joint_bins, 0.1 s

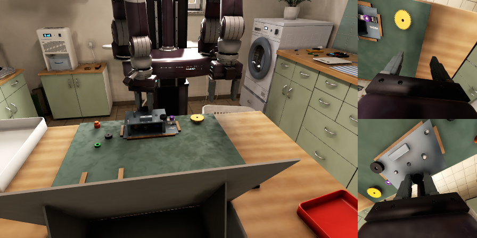R joints -12 12 32 127 0 9 -147, 300 -136 87, 0 0 -100, -35 -94 0, 32. L joints -9 12 26 112 2 30 7, 381 133 147, 0 -2 -100, 1 100 -2, 70. Torso joints 785. Base. Camera 1026 -135 444, -86 15 -49, 17 99 1

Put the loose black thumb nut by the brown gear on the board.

128 128 128 128 129 128 167 88 128 128 128 128 128 128 128 190 128 128 128 128
